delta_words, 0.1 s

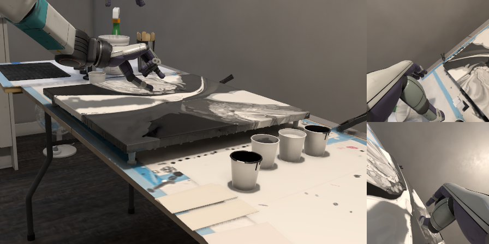R -63 242 1104, 67 74 6, 59 -58 56, 14, tips 15 25 122, 15 70 123, 6 37 87, -9 32 78, -18 32 70. L -174 72 1425, 0 100 0, -84 0 -54, 93, tips 15 10 122, 21 -103 119, 4 -105 123, -13 -106 119, -28 -102 98. Camera 349, 1 30 95, 100 -4 0

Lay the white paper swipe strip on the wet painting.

R left 16 up 35 near 17t500500500i500500500m500499499r500500500l501500500 L left 1 up 1 near 2 tipaway 0
